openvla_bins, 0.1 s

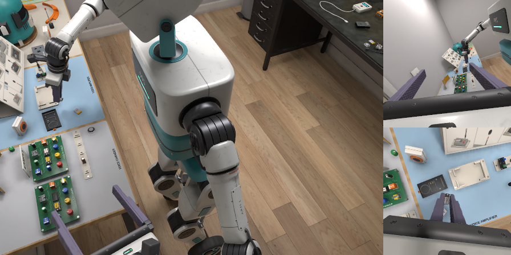R -547 -124 1301, -31 58 75, 4 -78 62, 15. L -222 165 685, -65 -56 52, 73 -26 63, 128. Base. Camera 1814, 2 -62 -78

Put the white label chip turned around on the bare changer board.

127 137 121 127 119 117 0 128 128 128 128 128 128 255 128 128 128
